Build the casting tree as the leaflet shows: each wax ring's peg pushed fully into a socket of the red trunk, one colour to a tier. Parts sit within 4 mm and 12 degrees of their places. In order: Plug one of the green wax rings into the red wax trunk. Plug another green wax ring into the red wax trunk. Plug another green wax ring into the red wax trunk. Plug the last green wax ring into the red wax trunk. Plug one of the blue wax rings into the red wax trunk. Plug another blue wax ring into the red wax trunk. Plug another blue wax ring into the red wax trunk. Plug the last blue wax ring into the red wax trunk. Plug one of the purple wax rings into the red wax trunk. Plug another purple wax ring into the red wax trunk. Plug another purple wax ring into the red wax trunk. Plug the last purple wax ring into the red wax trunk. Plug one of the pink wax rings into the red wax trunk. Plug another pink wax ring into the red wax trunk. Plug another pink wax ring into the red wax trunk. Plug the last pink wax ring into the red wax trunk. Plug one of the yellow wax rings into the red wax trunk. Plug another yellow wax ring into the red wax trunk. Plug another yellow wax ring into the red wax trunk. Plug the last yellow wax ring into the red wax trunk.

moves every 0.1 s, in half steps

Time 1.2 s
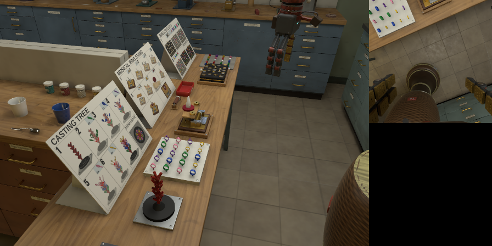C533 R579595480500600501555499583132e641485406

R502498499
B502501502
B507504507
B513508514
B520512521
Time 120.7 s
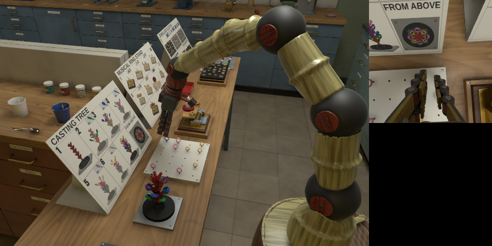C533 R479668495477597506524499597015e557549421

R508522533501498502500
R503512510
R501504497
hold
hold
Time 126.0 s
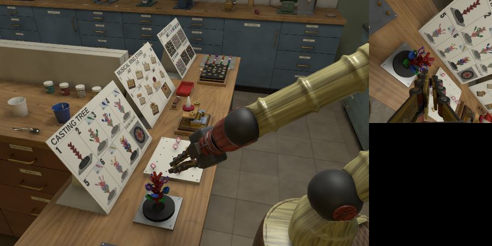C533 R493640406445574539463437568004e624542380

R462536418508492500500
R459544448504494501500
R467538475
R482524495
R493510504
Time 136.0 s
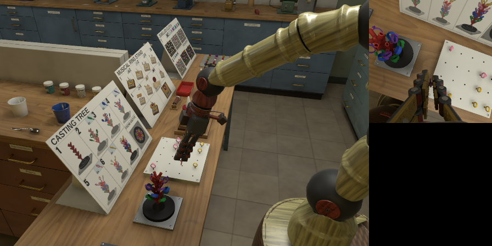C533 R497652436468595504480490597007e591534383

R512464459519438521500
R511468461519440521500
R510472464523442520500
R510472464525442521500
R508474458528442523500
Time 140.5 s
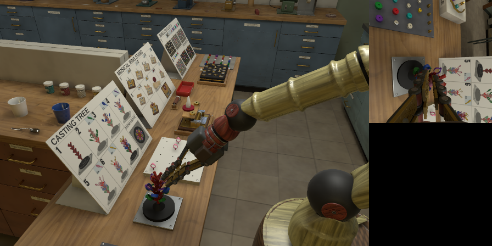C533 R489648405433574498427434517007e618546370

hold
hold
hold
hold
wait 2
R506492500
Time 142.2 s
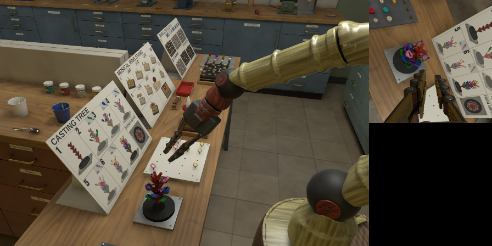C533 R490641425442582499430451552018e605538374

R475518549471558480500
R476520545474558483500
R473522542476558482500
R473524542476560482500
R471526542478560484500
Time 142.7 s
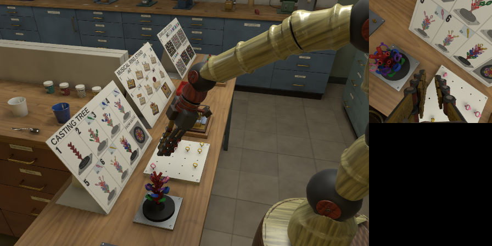C533 R482647438459591502467483593018e587535386

R467534544481560485500
R464542547483560484500
R461556550485556486500
R462568552490548488500
R471572540493534492500
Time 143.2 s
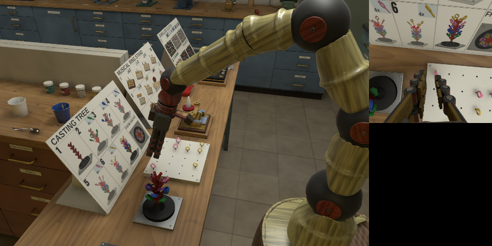C533 R472661451474596505514499599018e565539400

R483562526497520497500
R495540510
R501518502
R501504497
hold
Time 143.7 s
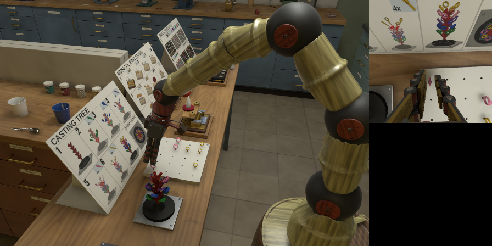C533 R469671455476597506523500597018e558543405

hold
hold
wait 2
R503496497
hold
hold
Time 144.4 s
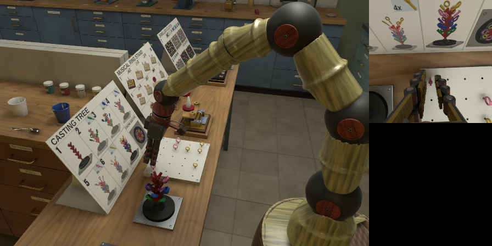C533 R469671454476597506523500597018e558543404

hold
R502502499500502500500
R502508499
R501514497
R502514499
R502510499
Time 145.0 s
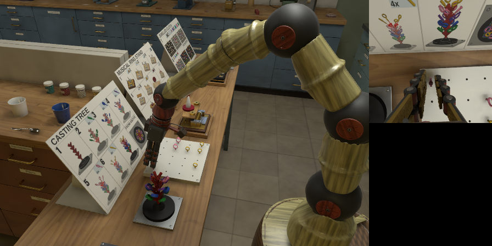C533 R469674454476597506524500597018e557544405

R502506499
hold
hold
R502496499502500499482
hold
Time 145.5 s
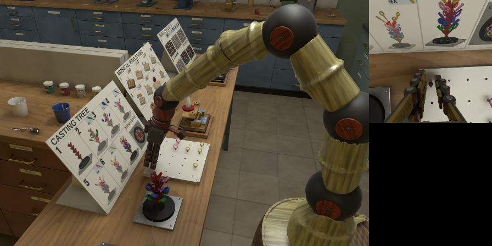C533 R469675454476597506524500597018e556545405

R502496499500500500500
hold
hold
hold
hold
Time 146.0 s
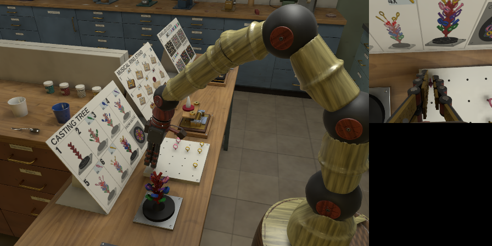C533 R469675454476597506524500597008e556545405

hold
hold
hold
hold
hold
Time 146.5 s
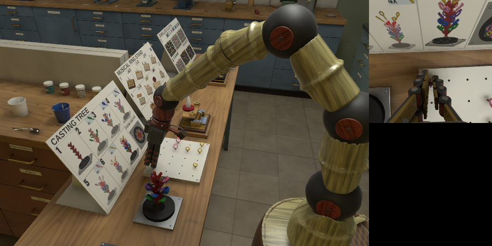C533 R469675454476597506524500597007e556545405

R502492499
R502484499
R501470497
R505454494498500501500
R510430484492500502500
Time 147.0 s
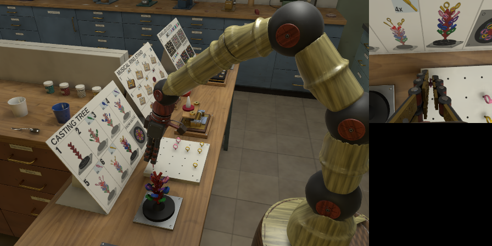C533 R470668454476597505524501597007e559543404

R519412473483500505500
R529406460463500509500
R536408447445500513500
R535416437434500516500
R534428427430500517500
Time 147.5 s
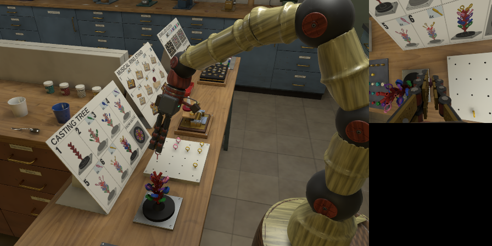C533 R477648443468591474523534591007e571537401

R529448418441498514500
R524468415459498510500
R516494422476498505500
R508512437486500502500
R501516462
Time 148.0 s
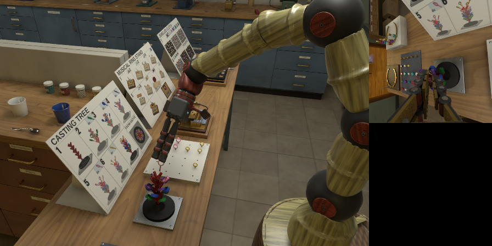C533 R482643423461575447519563575007e574537400

R499510484
R500504494
hold
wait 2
R503500497
hold
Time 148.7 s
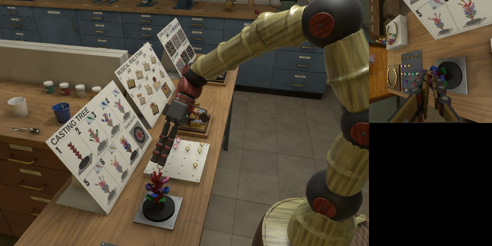C533 R481645422461575446519563575007e574537400

R501502496
R501502496
R500504494
R501502496
hold
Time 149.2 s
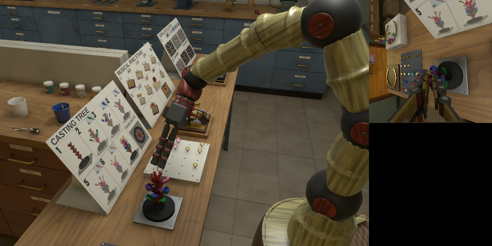C533 R481646421462575446519563575007e573538400

hold
hold
R501502496
R500506492
R501508489
R501506491
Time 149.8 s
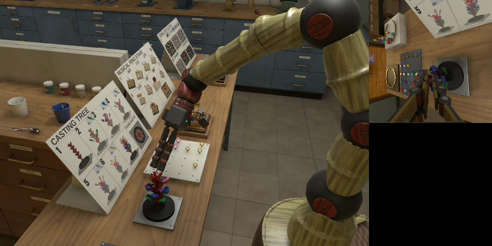C533 R481648419462575446519563575007e573538400

hold
R501500496
hold
hold
R501500497500500500511
R502498499
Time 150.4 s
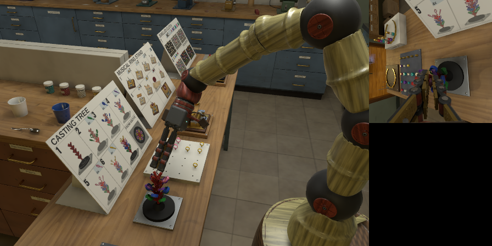C533 R481648419462575446519563575007e573538400

hold
hold
hold
hold
hold
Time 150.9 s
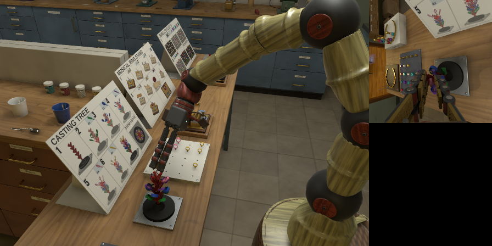C533 R481648419462575446519563575017e573538400

hold
R503492501
R505486509
R508472527
R510464547502500499500
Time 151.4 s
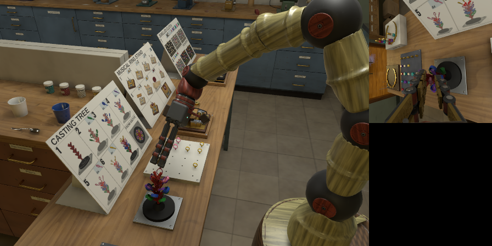C533 R482645423461575447519563575018e574538400

R513470577508500500500
R517486602516500497500
R518500614525500494500
R516514614535500491500
R517526608546500488500
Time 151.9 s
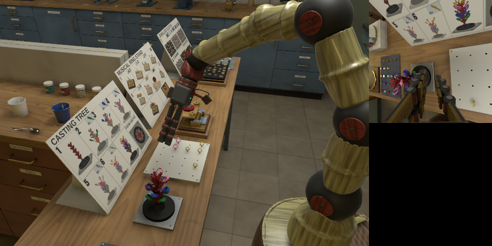C533 R485644450465586462521546586018e572538406

R515536602555500487500
R514544598555500487500
R513552596550500487500
R512564595541500490500
R511570589531500492500
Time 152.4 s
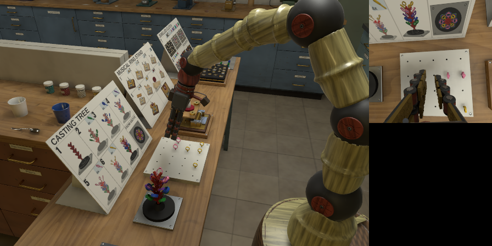C533 R489658475475597499523507597018e569540408

R510572568520500496500
R507566544512500498500
R506548519
R503524503
R501506497
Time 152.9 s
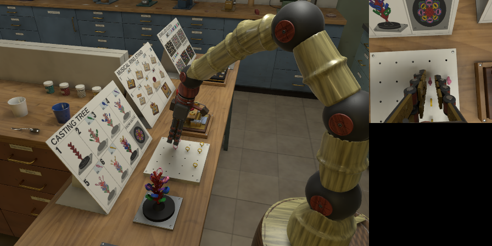C533 R489670484476597505523500597018e564545415

R503500495502500499500
R501498497
hold
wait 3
R501496496
hold
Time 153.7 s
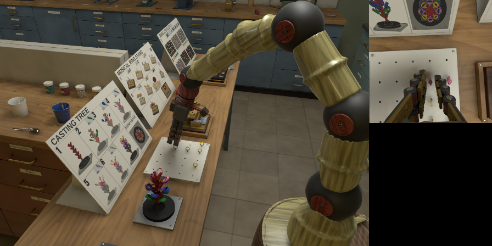C533 R489671484476597506523500597018e564545415

hold
hold
R502504499
R502510499
R501514497
R501512497
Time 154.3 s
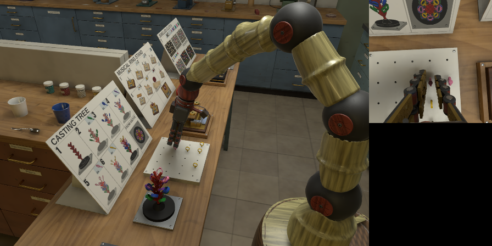C533 R489673484476597506523500597018e563546416

R501510497
hold
hold
R501496497501500502482
R501498497
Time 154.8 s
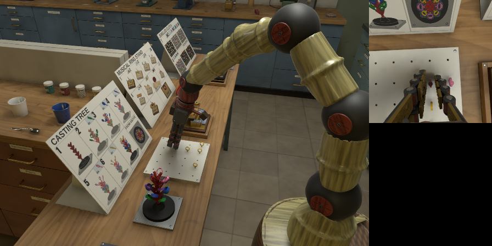C533 R489675484476597506523500597018e563546417

hold
hold
hold
hold
hold
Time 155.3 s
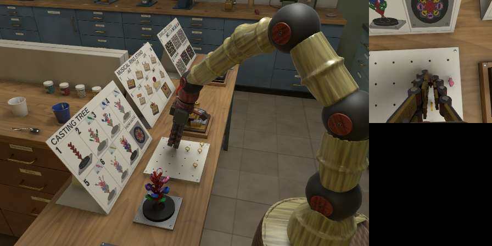C533 R489675484476597506523500597008e563546417

hold
hold
hold
R501492497
R501484497
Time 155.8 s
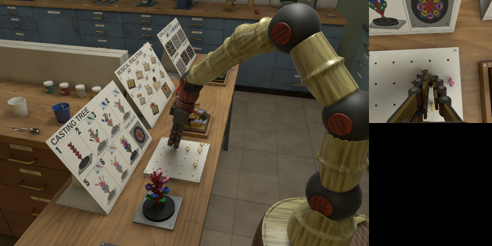C533 R489675484476597506523500597007e563546417

R501468497
R500452494501498497500
R495432476500492494500
R486422456497486490500
R474420435495476485500
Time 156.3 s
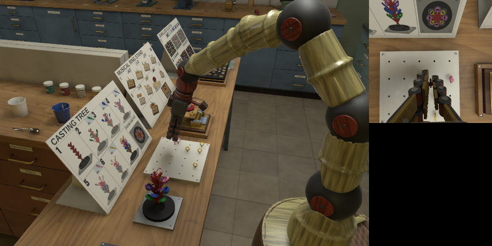C533 R488662479479598505518499598007e566542411

R466424418494464479500
R460432412487448473500
R458442412482436468500
R458454419475430466500
R460462424469428468500
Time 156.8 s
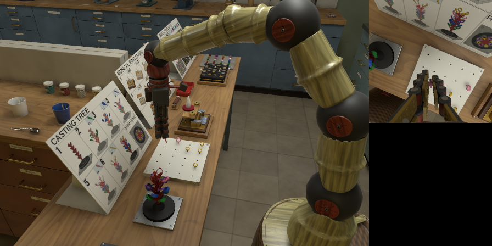C533 R479647461501600492479507598007e556542409

R463466428464428471500
R465468427461430474500
R465470421456434478500
R465474413452436481500
R467482399453444483500
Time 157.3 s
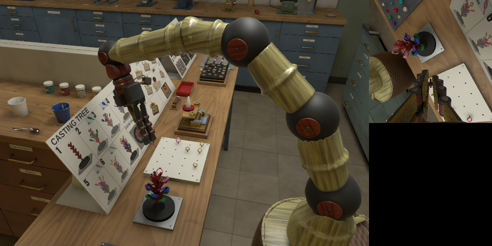C533 R468639440537588471432547555007e534554413

R472490389456454486500
R484506388464466490500
R497518396474478496500
R509526420484488496500
R513526448491494499500
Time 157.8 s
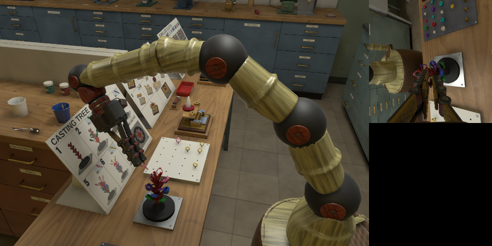C533 R465641414554575462425563520007e523560407

R513522473
R512512490
hold
R504498501
hold
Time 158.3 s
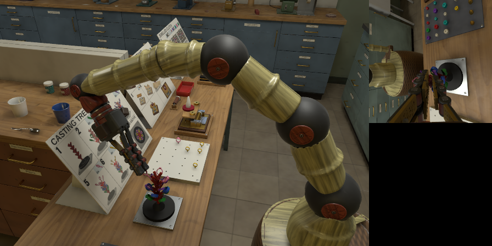C533 R466645410554574461425564518007e524560405

hold
hold
R503498501
R503498503
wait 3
R504498501
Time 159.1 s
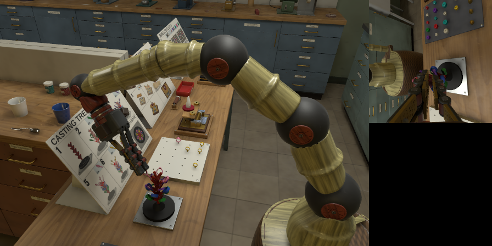C533 R466645411554574461425564518007e523560405

R506500500
R508502500
R508502500
R506504500
R506504500
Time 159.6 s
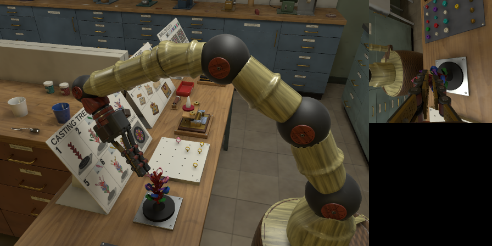C533 R468646411554575461425564519007e524560405

hold
hold
hold
R506502498
R510506497
R512508498
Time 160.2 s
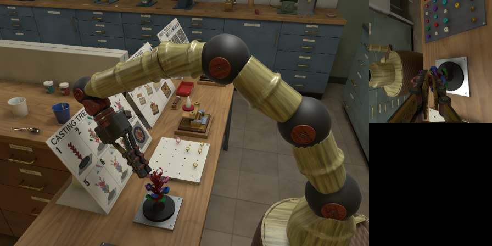C533 R468648410554574461425564518007e524560405

R510504499
hold
R506500500
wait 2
R504498501500500500511
R502498499
hold
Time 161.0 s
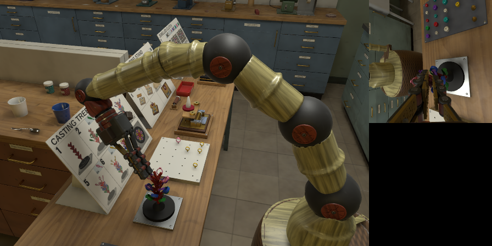C533 R469648410554575461425564519007e525559405

hold
hold
hold
hold
hold
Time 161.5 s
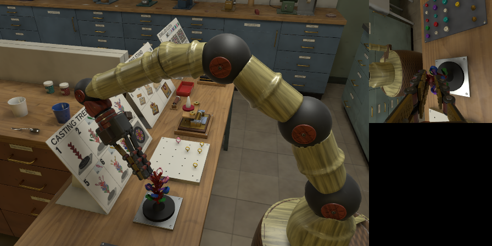C533 R469648410554575461425564518017e525559405

R500494500
R497488503
R486476510
R480468523503502501500
R478468551507506502500
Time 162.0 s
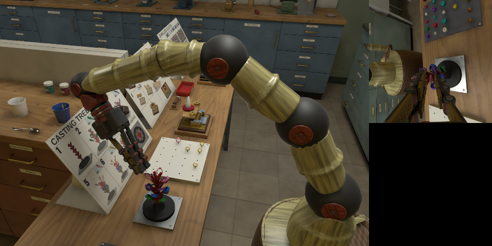C533 R465644413554575462425563520018e523560406

R484472578511510503500
R498482601518518505500
R509492612527528506500
R522500612536540510500
R531508608545552516500
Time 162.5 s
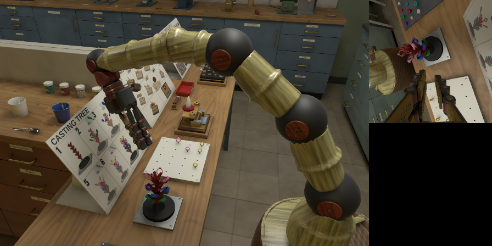C533 R466642440540586468431551551018e528559415

R538516597548560519500
R541518586546566521500
R543524579543570524500
R544528576538570528500
R548534575532572530500
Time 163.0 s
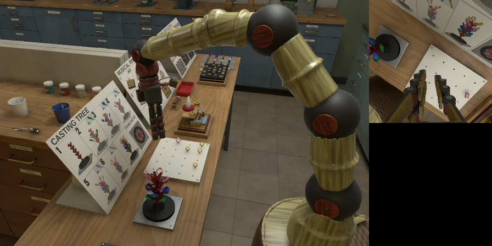C533 R477648462507599487470514594018e550546413

R549540579526570532500
R549548585520564531500
R549552590516556531500
R547558590511542524500
R541558586507530517500
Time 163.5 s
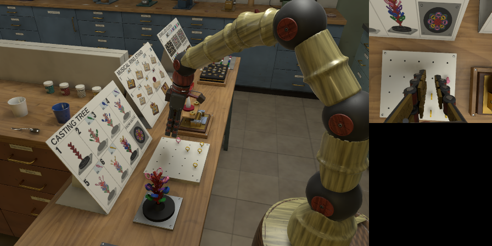C533 R488662485480598503516500599018e564543414

R530554570505518509500
R522544552504510505500
R514528525503504503500
R506514506
R502504499
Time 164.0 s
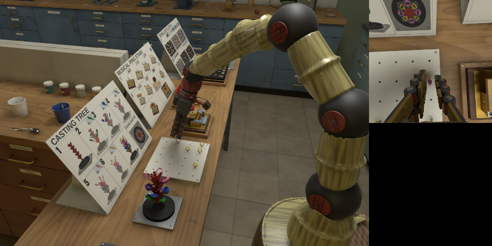C533 R492671495476597506523500597018e563547421

hold
hold
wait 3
R501496496
R500496494
hold
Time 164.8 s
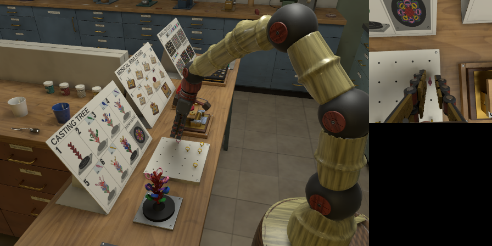C533 R492671495476597506523499597018e563547421

hold
hold
R502502499500502500500
R501508497
R501512497
